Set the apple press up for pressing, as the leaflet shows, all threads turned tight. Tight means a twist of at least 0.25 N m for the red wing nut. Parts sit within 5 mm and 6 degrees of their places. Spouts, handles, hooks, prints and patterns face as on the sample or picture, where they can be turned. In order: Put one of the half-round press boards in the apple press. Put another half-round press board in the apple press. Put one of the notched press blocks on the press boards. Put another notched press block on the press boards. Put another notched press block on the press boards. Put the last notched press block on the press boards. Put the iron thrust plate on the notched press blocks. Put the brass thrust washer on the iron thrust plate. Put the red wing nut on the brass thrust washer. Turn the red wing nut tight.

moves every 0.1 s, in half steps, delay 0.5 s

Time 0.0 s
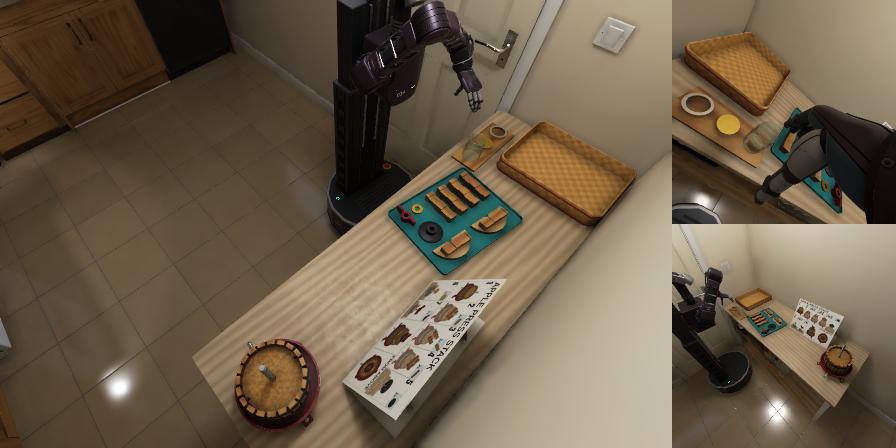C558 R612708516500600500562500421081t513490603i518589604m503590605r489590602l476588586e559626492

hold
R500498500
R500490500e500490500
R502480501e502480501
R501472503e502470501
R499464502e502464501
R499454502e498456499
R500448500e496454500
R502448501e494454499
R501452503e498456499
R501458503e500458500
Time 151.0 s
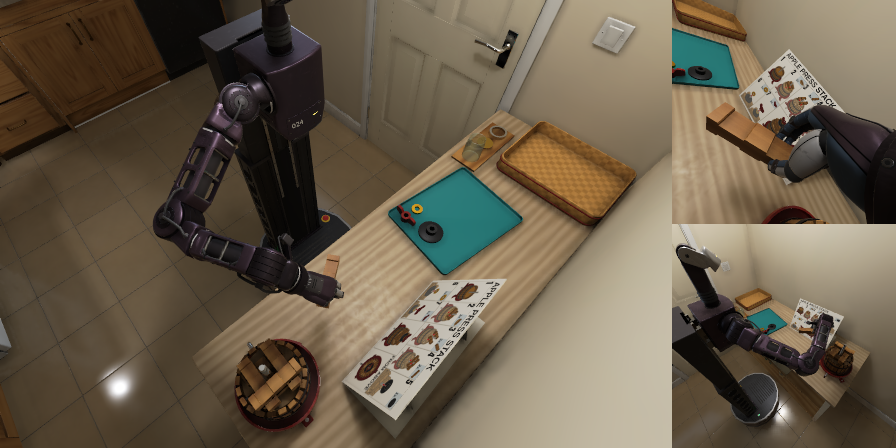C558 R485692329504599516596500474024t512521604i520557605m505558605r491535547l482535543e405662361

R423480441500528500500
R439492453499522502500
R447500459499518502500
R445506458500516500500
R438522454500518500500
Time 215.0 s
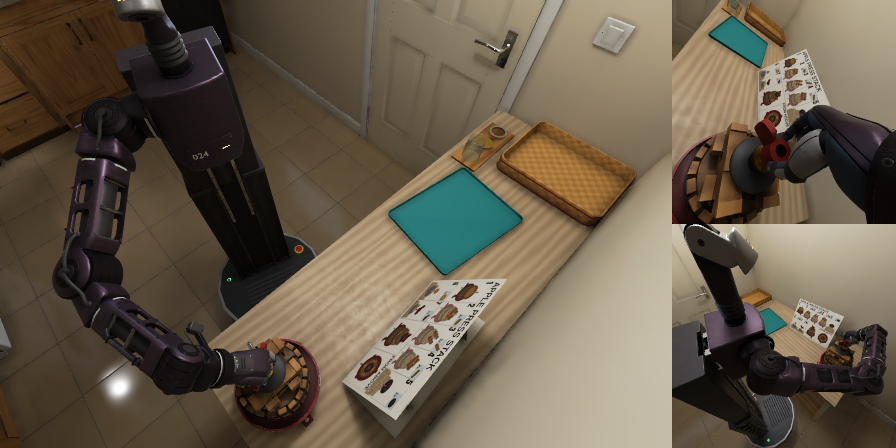C558 R454691289500600500598500518016t512519604i513558605m506536555r492534550l482534545e378646322

R501500504500582500500
R501500504500578500500
R501500504500570500500
R501500504500556500500
R501500504500542500500
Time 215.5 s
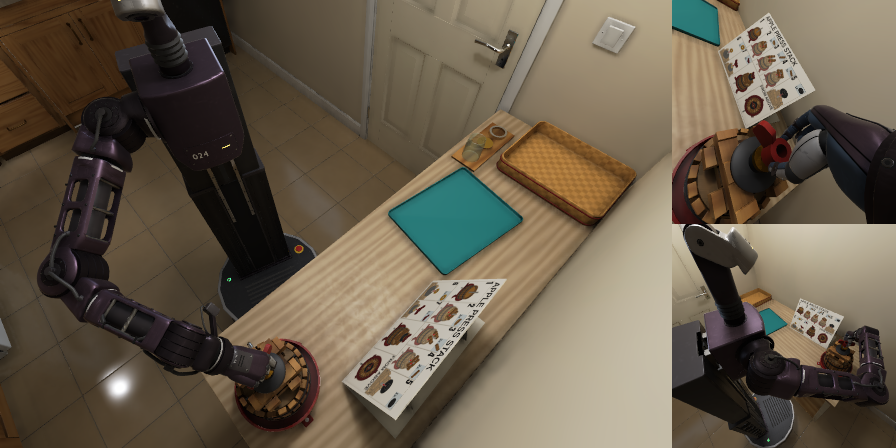C558 R454691289499600500595501468016t511519604i514559605m506537553r492535548l482535543e371646322

R501498504500526500500
R501496504t506521493r500501499
R501494504
hold
hold
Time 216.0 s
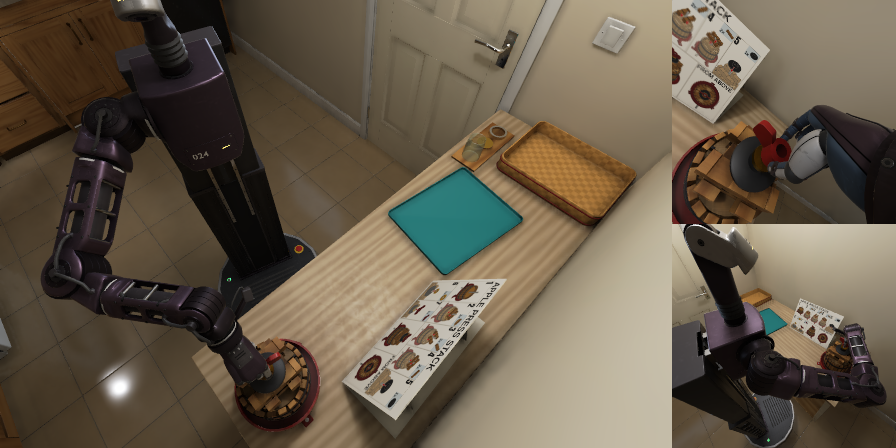C558 R454691289500600500557500418017t512519604i514559605m506538552r491535547l482535543e374649323

R501498504
hold
hold
hold
hold
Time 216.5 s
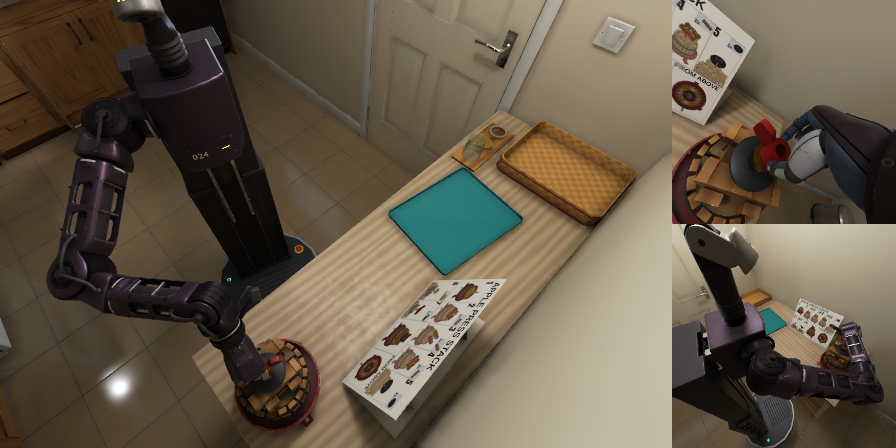C558 R454691288500600500553500415017t513519604i514559605m506538552r491536547l482535543e374649323

R501498504
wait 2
Rt504520495i502480494
Rt502510498i500490498
Rt500499500i500501500
Rt500498500i500502500
Rt500496500i501504500
Rt500491500i500508500m500499503r500499502l500499502
Rt500492500i500508500m500499506r500499503l500499503
Rt499495500i499505500m500498506r500497504l501498505
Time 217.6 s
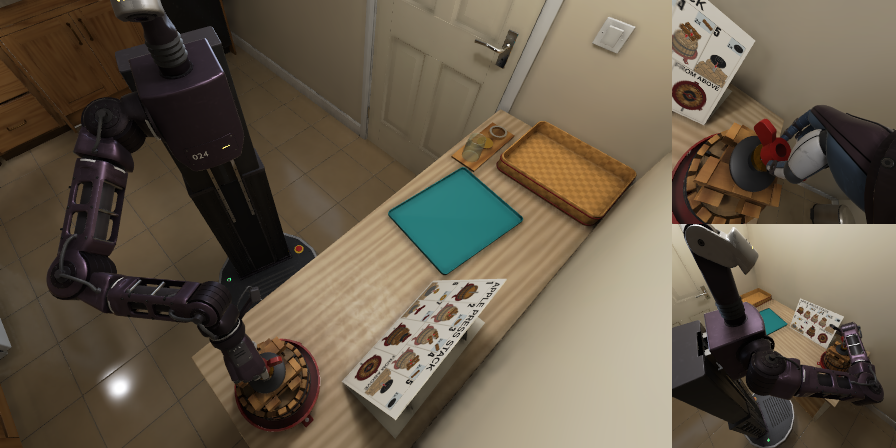C558 R454691289500600500554500416017t513519604i513559605m506538552r491536547l482535543e374649323

Ri499501500m500499506r500499505l500499503
Rm500500504l500500503
Rm500501503r500500503l500500501
Rl500500501
Rr500500502l500500501
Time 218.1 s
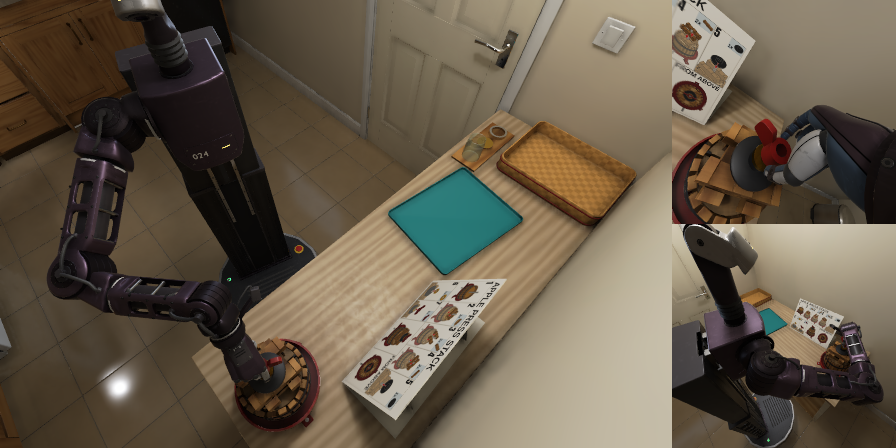C558 R454691289500600500553500415030t513510604i513569605m506537558r492535550l482534545e374649323

hold
R501494502
R503478503l501500501
R503464503499498498500e494476492
R499458498499492485500e472478495
R493462488503482472500l500499501
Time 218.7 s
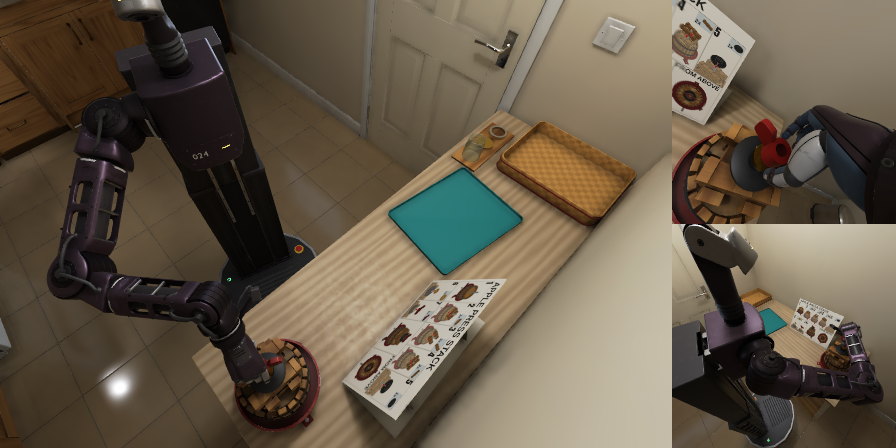C558 R454691289500600500553500415030t512510604i513569605m506537562r492534555l481534549e374649323

R488480474505474462500
R486494464506474458500
R488498464505478464500
R492498471502486474500
R497498485
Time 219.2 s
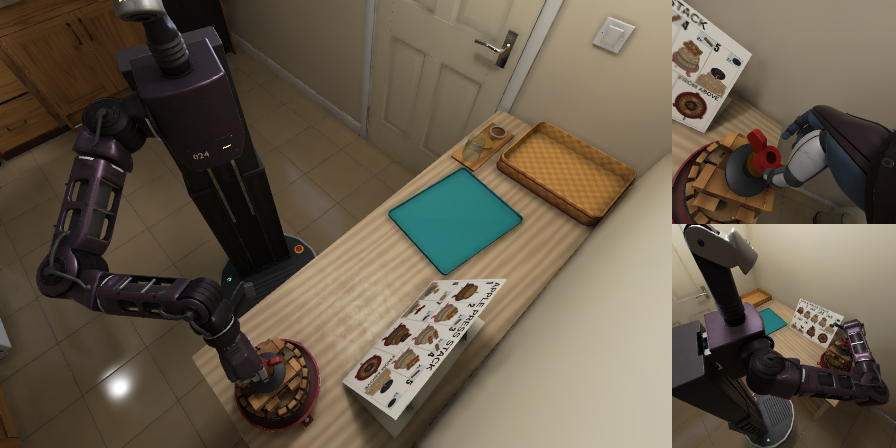C558 R453682287514599502560493421030t512510604i513569605m506537562r492534555l482533550e369645322

R500498498499498496500
hold
hold
hold
R501500502
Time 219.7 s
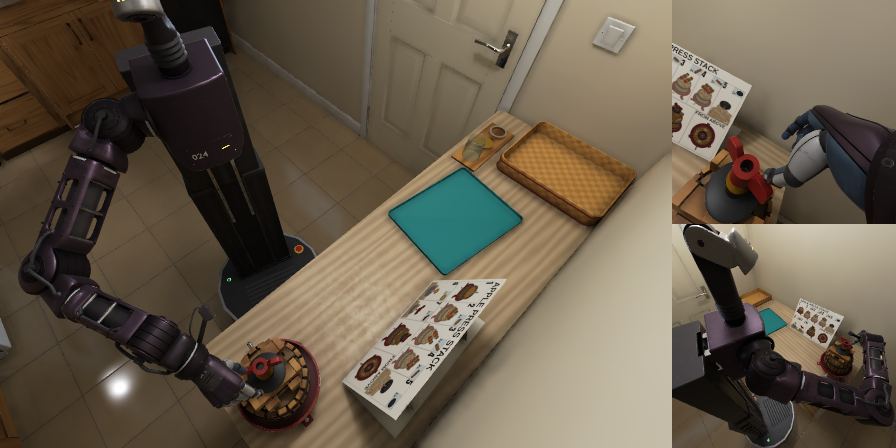C558 R452682279535593508568481429030t512510604i513569605m506537562r492534555l482533550e361648324

Rt501501500i500501500
Rt516509501i501509499m499500507r500500501
Rt538527494i503527494m498511530r500499515l500500506
Rt545546480i505539486m497549543r497523541l496509527
Rt529558465i507540480m499586520r494567539l489540536
Rt500556462i507524484m500578498r494584514l484564519
Rt491535474i505513489m501545483l487558499
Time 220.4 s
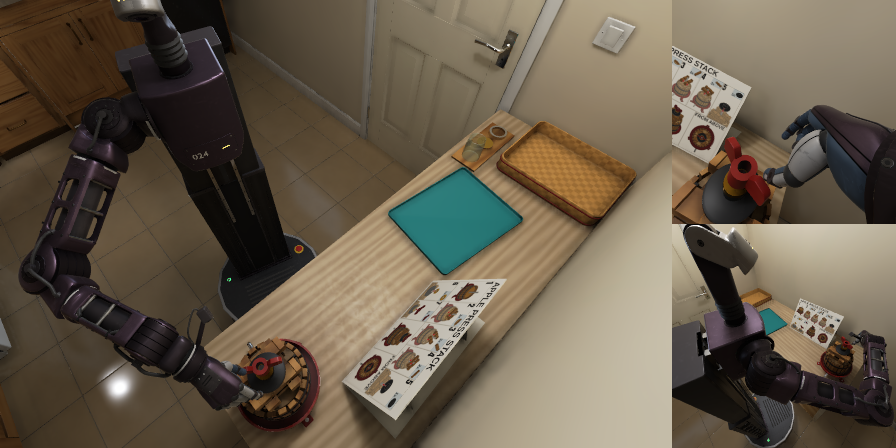C558 R452682279536593508568480429030t513510604i513569605m506537562r492534555l482533550e361648325

Rt489516489i502504496l492533486
Rt497499503i498492508m500494504r500504496l500509493
Rt495488510i492465522m499456515r501476512l501497502
Rt488475512i493438523m500422497r504439508l507465511
Rt478466506i495438513m502425469r506423477l513439494
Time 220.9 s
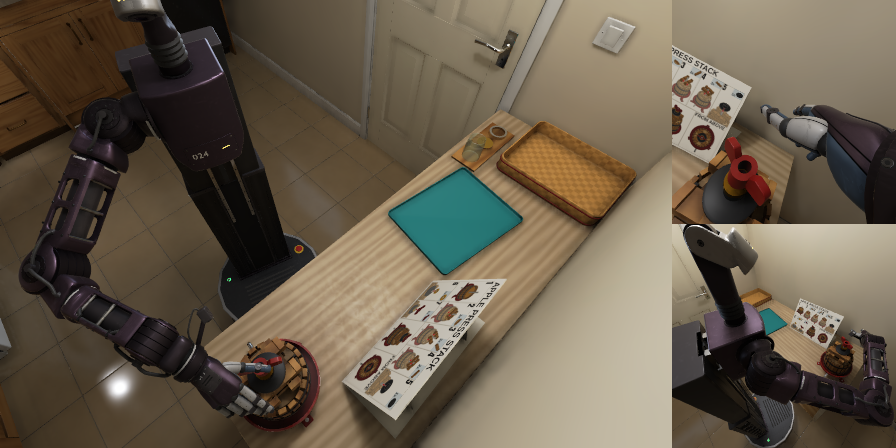C558 R452682279536593508568480429028t559577568i521616586m503619595r486603597l468580587e361648325

Rt472464495i500453501m503455460r505443457l513443473
Rt480474494i501476497r503476464l515470467
Rt488485497l507494478
Rt496497497i500495499m500500495r500499494l501500492
R500502502t498499499r500500496l500500496
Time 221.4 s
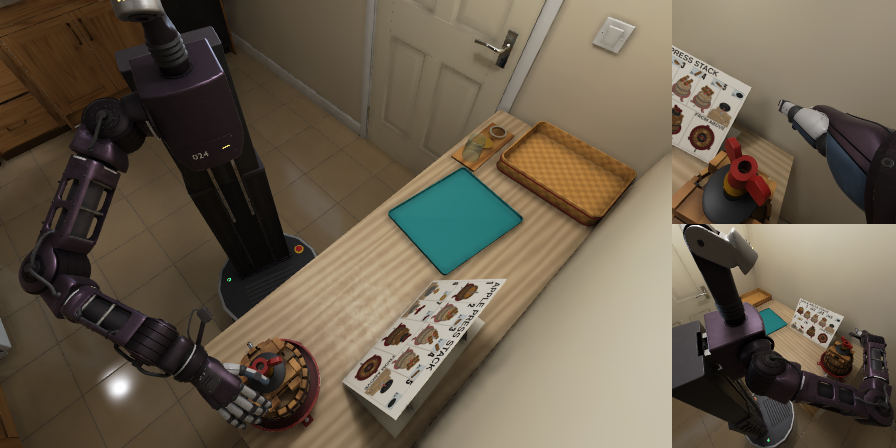C558 R452682279536593508568480429000t543570575i514576607m502563601r488574601l469578586e361648325

R495514503t499499499l500500498
R492528506t499499499
R490534506t499499499l500500499
R493528504
R495514503
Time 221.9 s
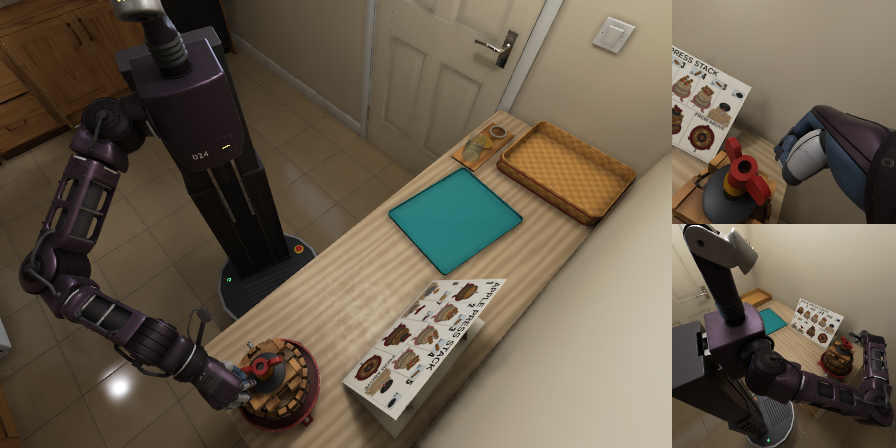C558 R452682279536593508568480429000t519538569i514541605m505536564r492533558l481533552e361648325

hold
hold
R499500506
R483500519
R471498534
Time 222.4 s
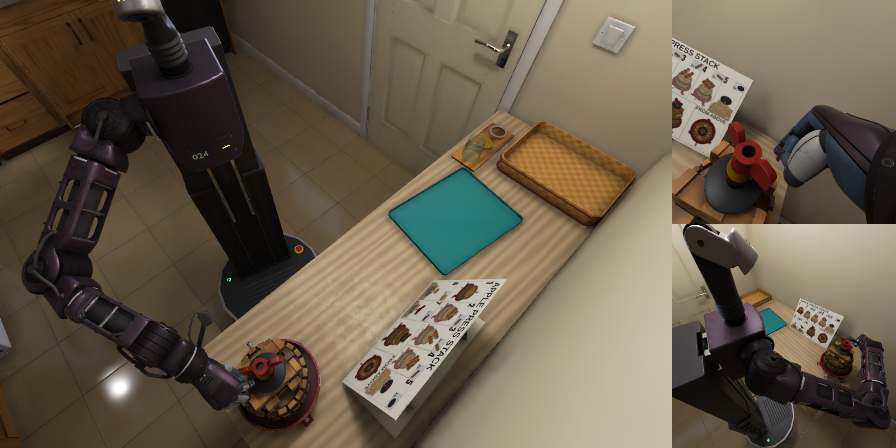C558 R450689280536593508568480430000t518537568i514540605m505537563r492534556l481533550e360651326

R477498560
R497500580
R535502578i500499500e503514505
R567500555i500498500
R582500511
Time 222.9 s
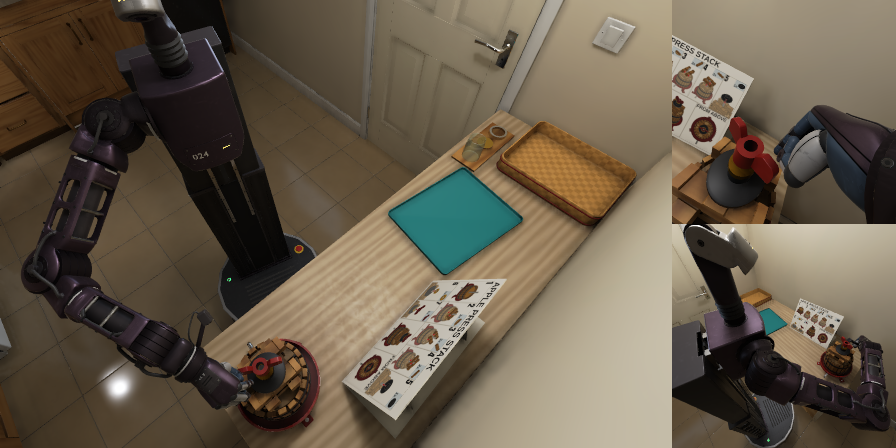C558 R447689282536593508568480429000t518537568i514540605m505537563r492534556l481533550e355651328

R579502472i500498499
R550502438i500499500
R513502421i500499500
R468500428
R436500452i499503501
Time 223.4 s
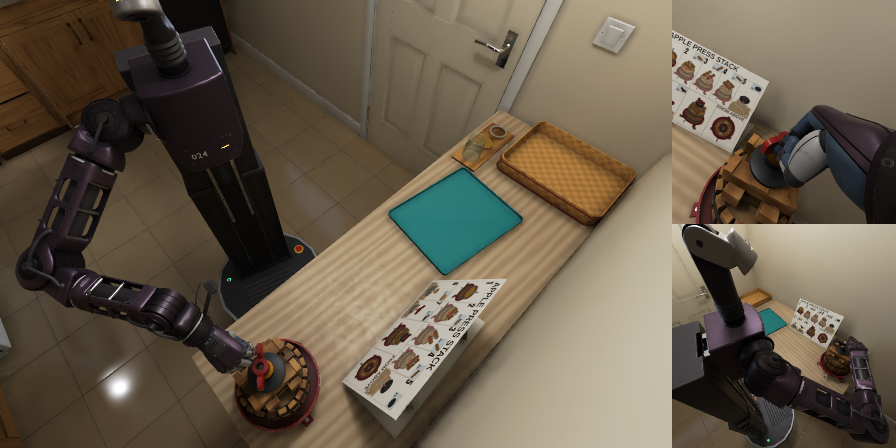C558 R453689297536593508568480429000t518537568i514540605m505537563r492534556l481533550e359655328

R420500491
R425500531i500503501
R453500567
R490500584i500501500
R535500578
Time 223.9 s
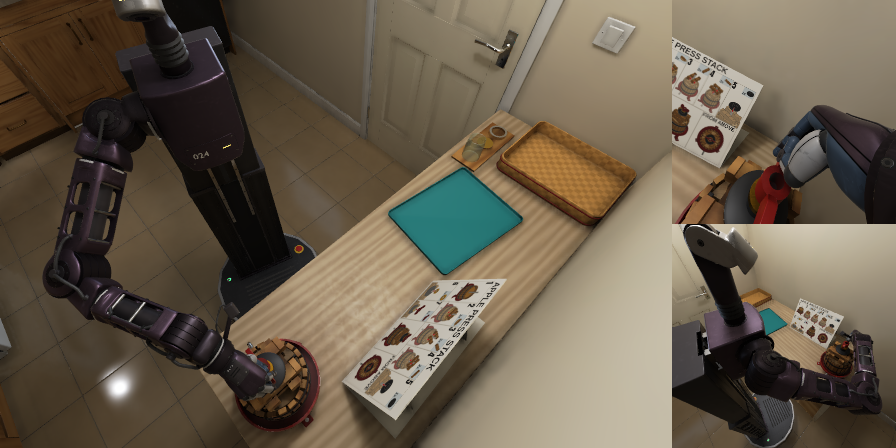C558 R458690281536593508568480430000t518537568i515538604m505537563r492534556l481533550e365652325

R567500555e539518493
R583502514i499502501
R578502474i499503501
R549502440i499503501
R514500423
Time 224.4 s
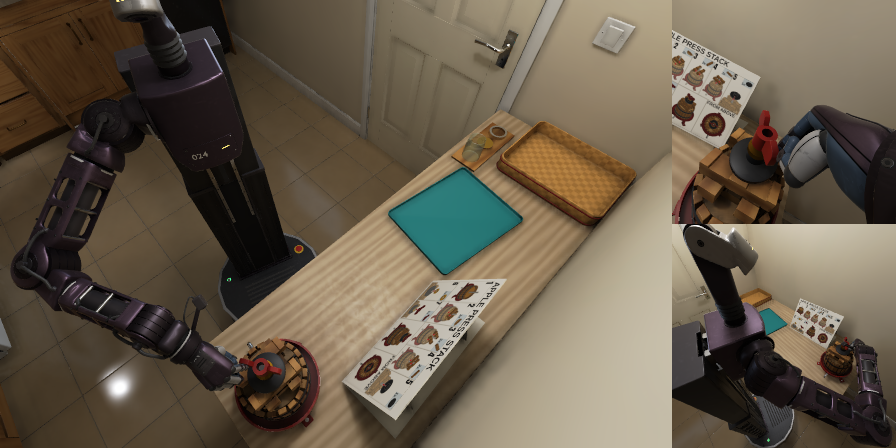C558 R446690292536593508568480429000t518537568i515541605m505537563r492534556l481533550e353654330

R470500429
R436500450i499502501
R420500491
R425500531
R453500567
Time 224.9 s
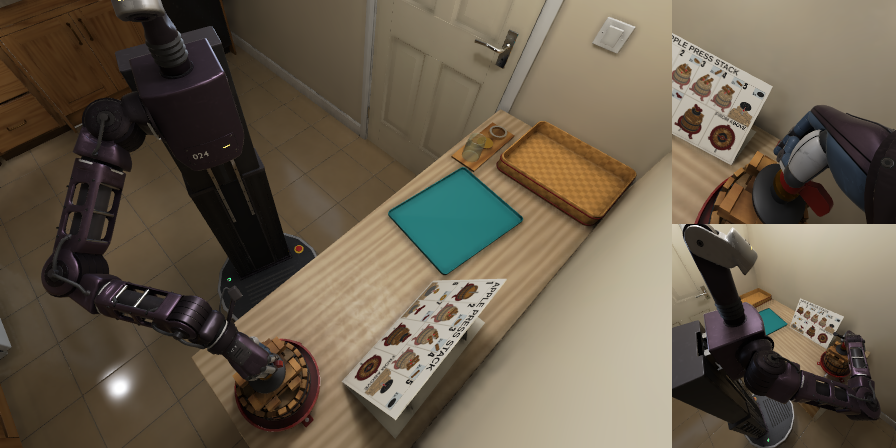C558 R462691286535593508568480430000t518537568i514540605m505537563r492534556l481533550e368654325

R488500584
R533502576i500499500
R565502555
R583502516i500499500e566512483
R580500476i500499500
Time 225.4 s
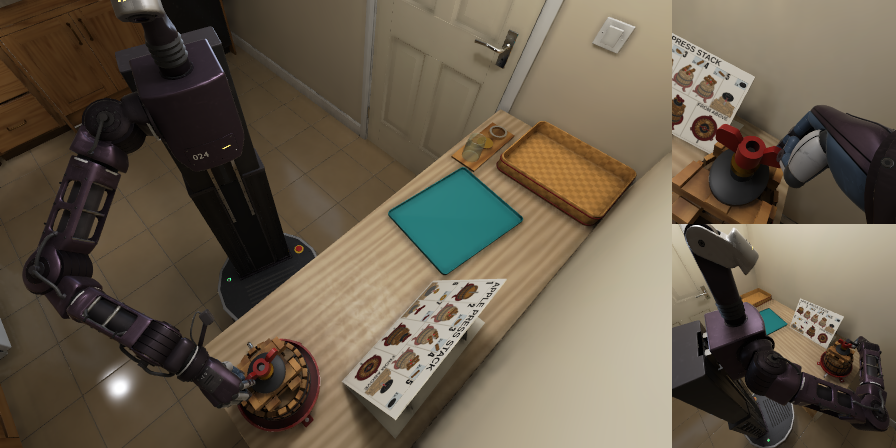C558 R446691284536593508568480429000t518537568i514542605m505537563r492534556l481533550e354652329

R552500438
R514502423
R470500429i499503501
R438500448
R421500487i499503501
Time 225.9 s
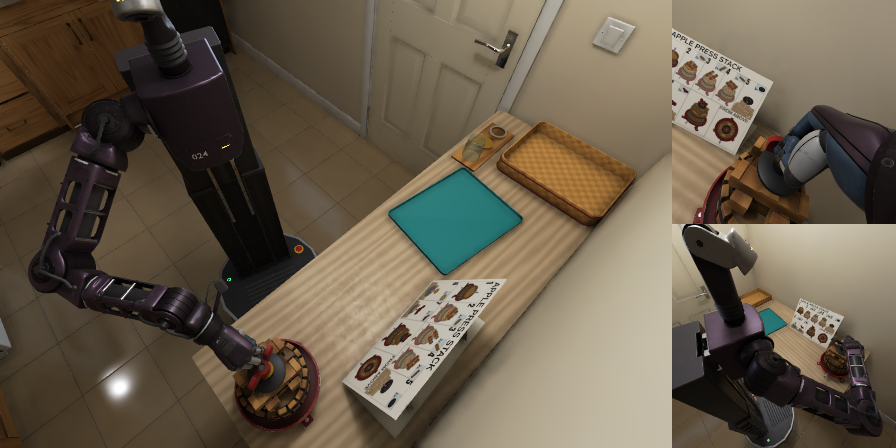C558 R457691296536593508568480429000t518537568i515540604m505537563r492534556l481533550e364656327

R425500531
R451500566
R486500583i500498499
R531502577
R566500557
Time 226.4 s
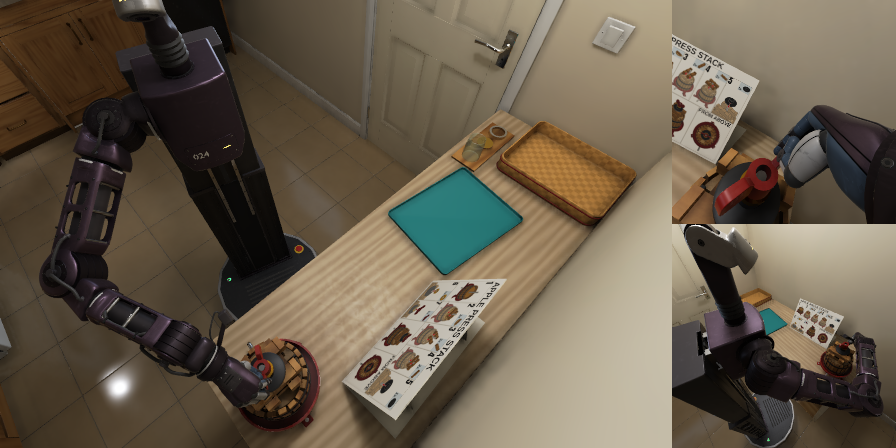C558 R454692280536593508568480429000t518537568i514541605m505537563r492534556l481533550e362652326

R585500516i500499500
R580500476i500501501
R551502440i500500501
R517502422i500499500
R481502432e509476488
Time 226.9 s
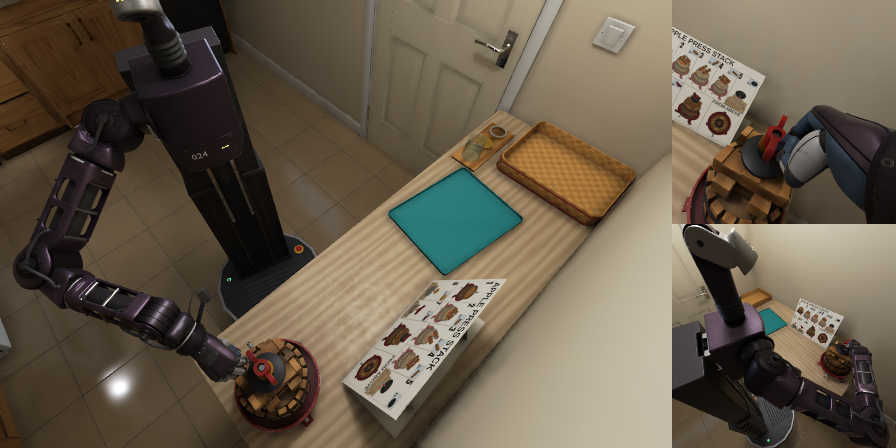C558 R449692295536593508568480429000t518537568i514542605m505537563r492534556l481533550e355656330

R462500454
R471498476
R489498493
Ri500501500
hold
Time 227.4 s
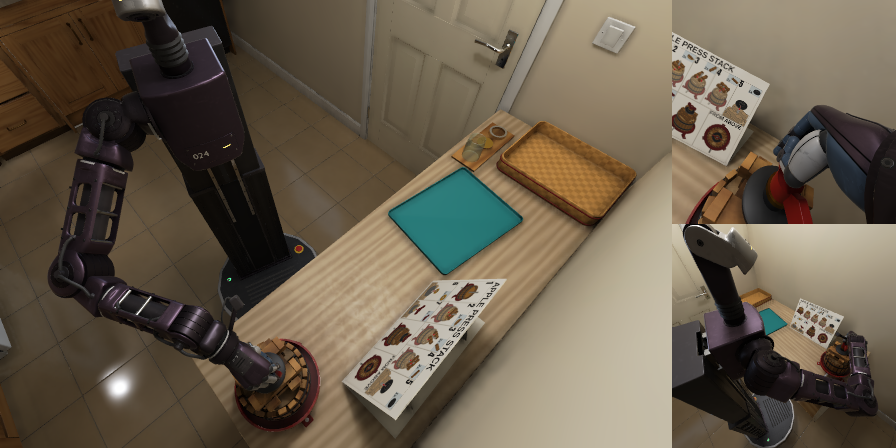C558 R461693284536593508568480430000t518537568i515539604m505537563r492534556l481533550e369654325

hold
R497500503i500499500
R493500502
R491500502i500499500
R489500502i500499500
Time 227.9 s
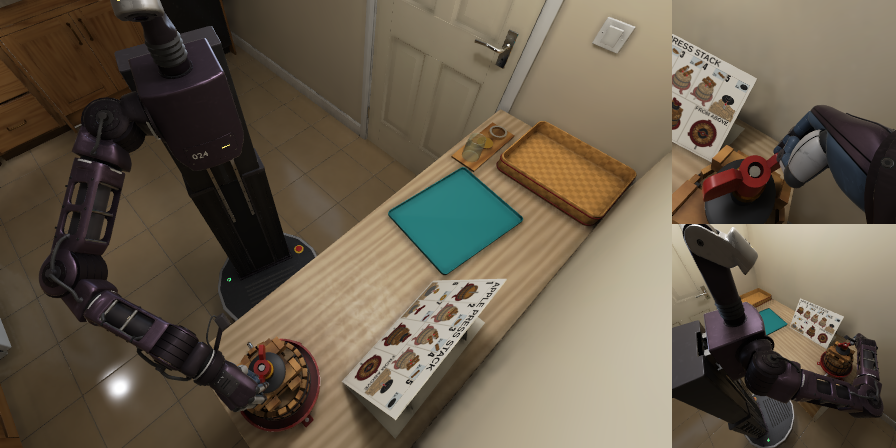C558 R457693280536593508568480430000t518537568i515539604m505537563r492534556l481533550e367653325

R487498503
R487498503
R489500503
R489500503
R488498505
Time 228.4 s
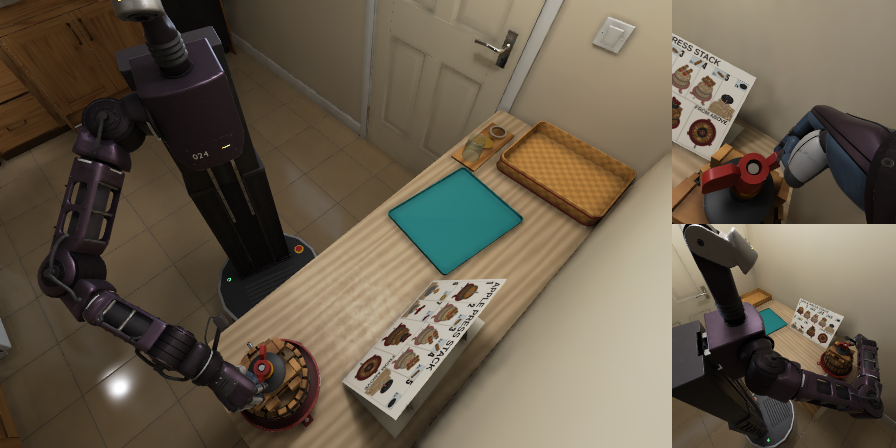C558 R455693279536593508568480429000t518537568i514540605m505537563r492534556l481533550e365653326

R488498505
R488498507
R486498507
R486498507
R487500509
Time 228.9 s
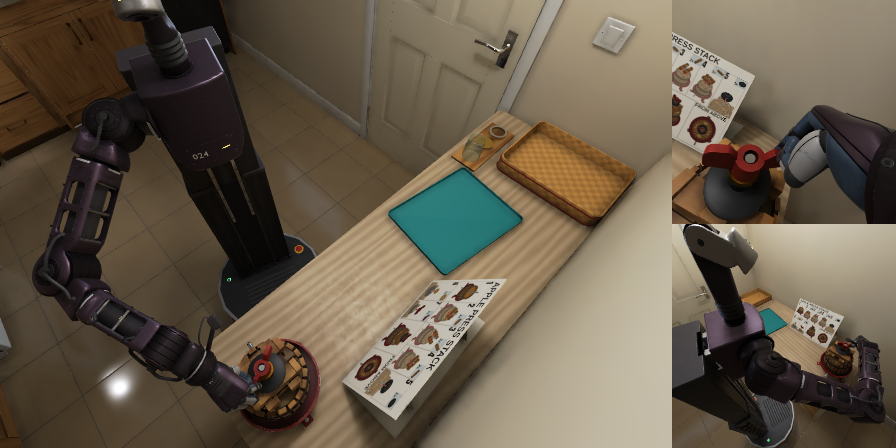C558 R452693280536593508568480430000t518537568i514541605m505537563r492534556l481533550e362652326

R487500509i501495498
R485500511
R485500513
R487500513
R486500515i501492498
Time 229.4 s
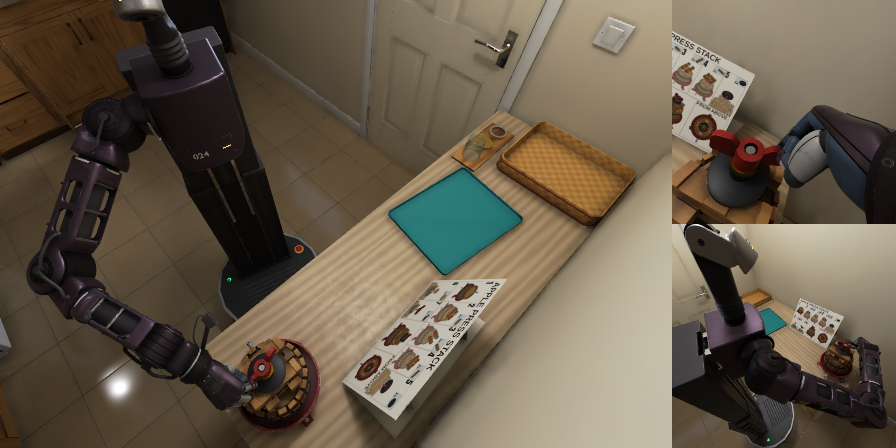C558 R450693281536593508568480430000t518537568i514544606m505537563r492534556l481533550e359652327

R486500517i501491497
R485500519i502487496
R487500520i503482494
R489500520i503478493
R501498502i503476492
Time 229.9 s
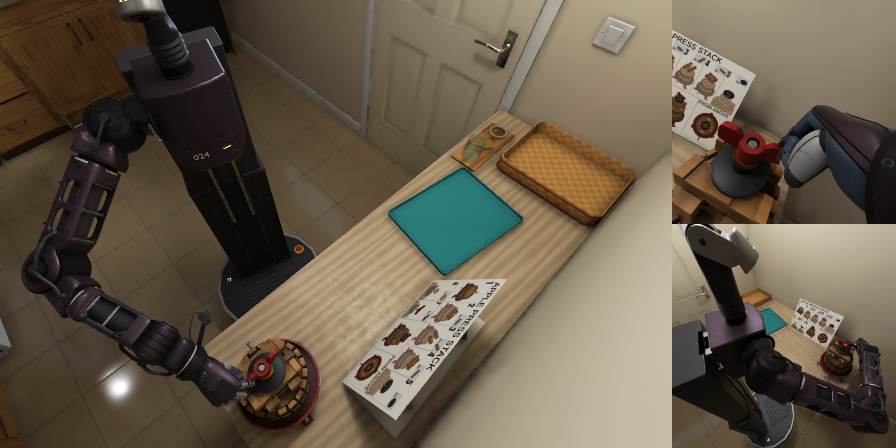C558 R448693282536593508568480430000t518537568i514547606m505537563r492534556l481533550e357652328

Ri504474492
Ri504476491
Ri502477491
Ri502476491
R495496511
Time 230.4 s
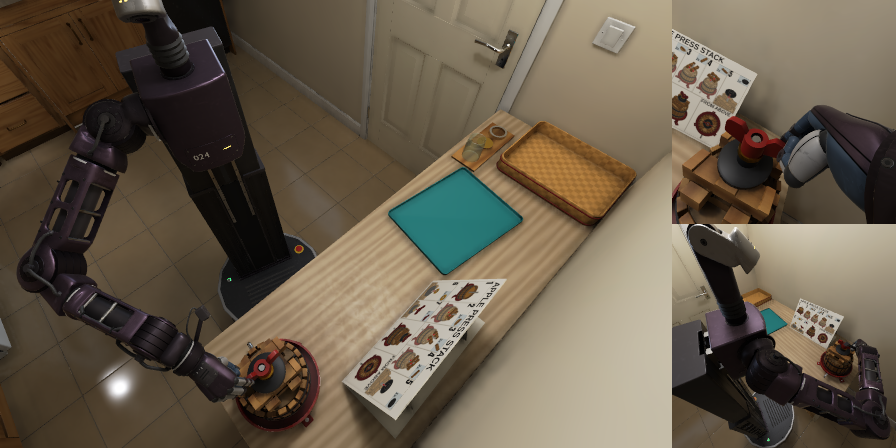C558 R446693284536593508568480429000t518537568i512554608m505537563r492534556l481533550e355652328

R499498506i505476490
R509498496i505476490
R514490493
R514472495i505479490
R506454501
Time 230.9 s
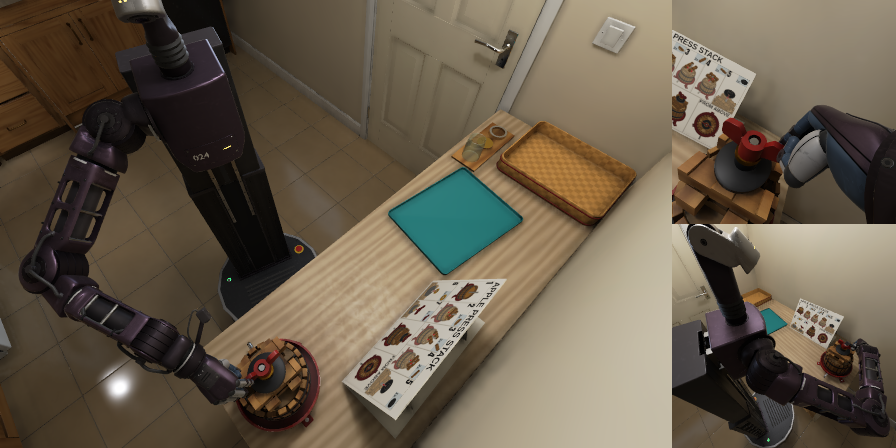C558 R447693282536593508568480429000t518537568i513548607m505537563r492534556l481533550e356652328

R493438513i504484491
R479438528i501497498
R465448545i499504502
R453460557i499507503
R453466561i499506503
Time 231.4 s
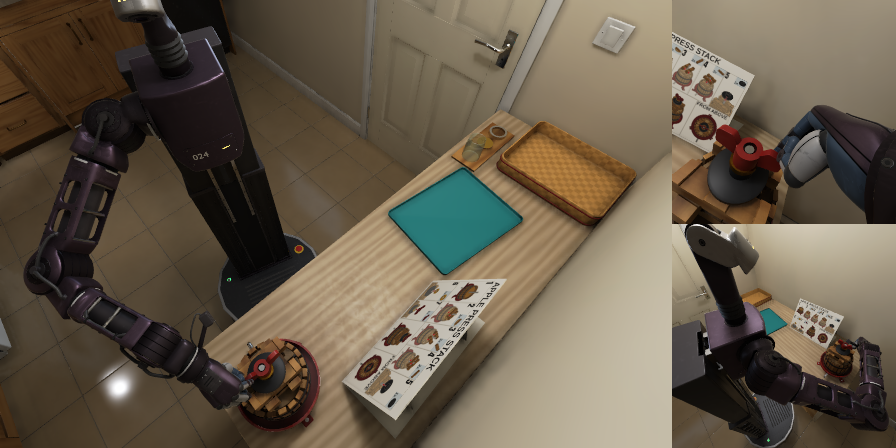C558 R450690280536593508568480429000t518536568i516534602m505537563r492534556l481533550e359651326

R458472554i499505502
R469482542
R481488526i500502501
Ri500501500
hold
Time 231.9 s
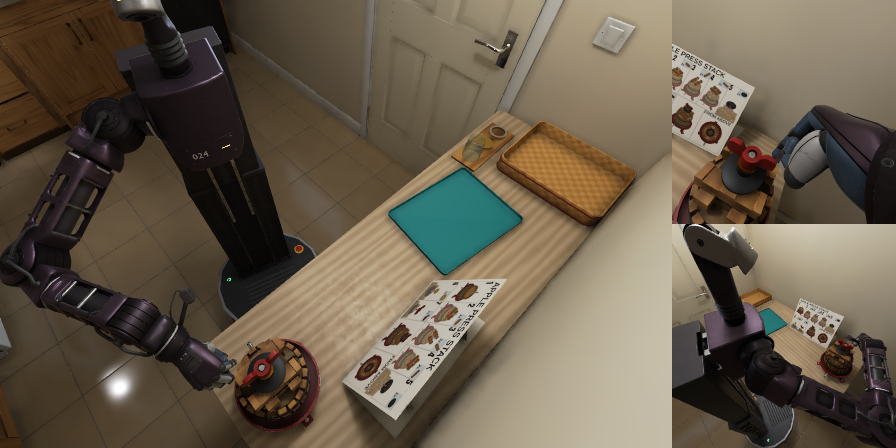C558 R441676290536593507568480429000t518536568i515536603m505537563r492534556l481533550e346645330

hold
Ri500499500
Ri500500501
Rt500500505i499506502m500500502
Rt498494523i499522504m499503517r500499509l500499503
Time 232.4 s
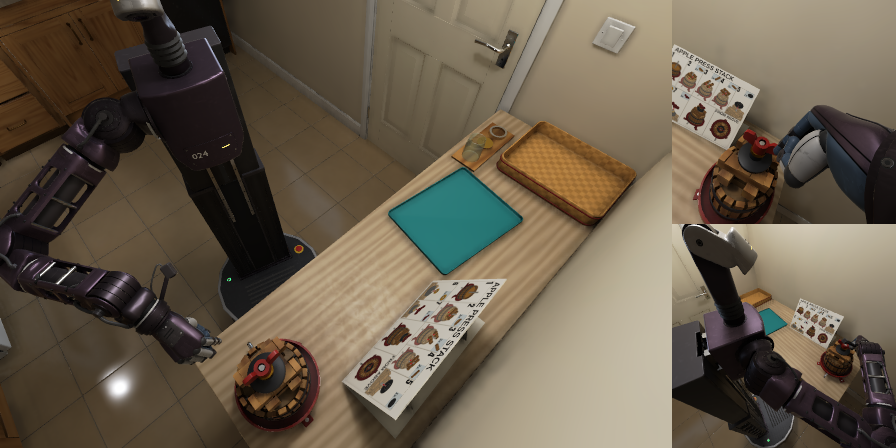C558 R435673297536593508568480429000t518537568i515539604m505537563r492534556l481533550e340643332

Rt496475535i501538502m498521535r499504529l501499519
Rt496459531i502542498m499541539r498532545l498518538
Rt497458515i501528497m499549526r497555536l494547535
Ri503517496m500531509r499551517l494555516
Rt499488497m500518500l497537499
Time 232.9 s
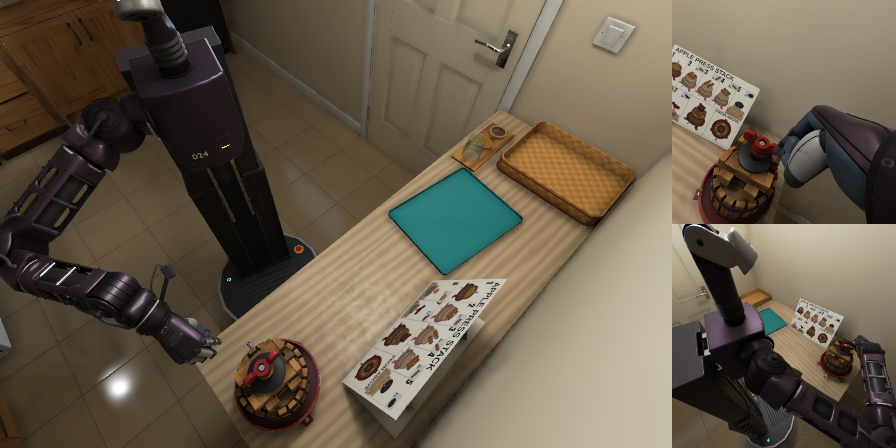C558 R435673297536593508568480429000t518537570i514543605m505537564r492534556l481533550e340643332

Rr500511498l500517494
hold
Rt500499500r500502500
hold
hold
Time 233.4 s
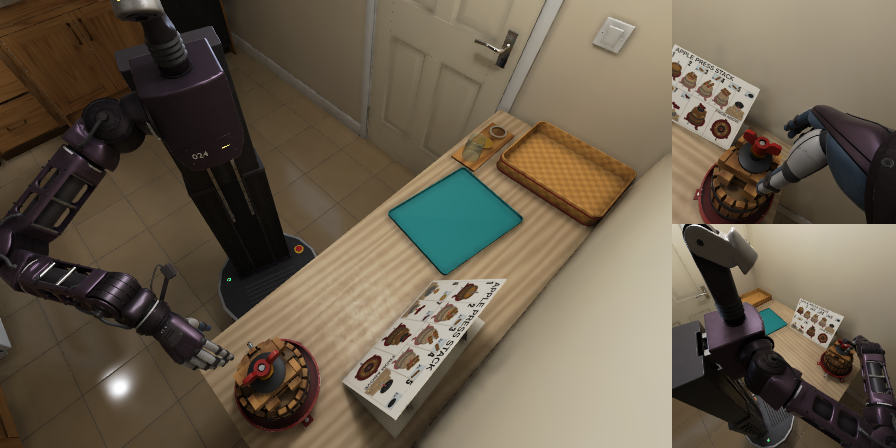C558 R435673297536593508568480429081t513491604i517588604m504585606r489586603l476582589e340643332

hold
hold
hold
hold
hold
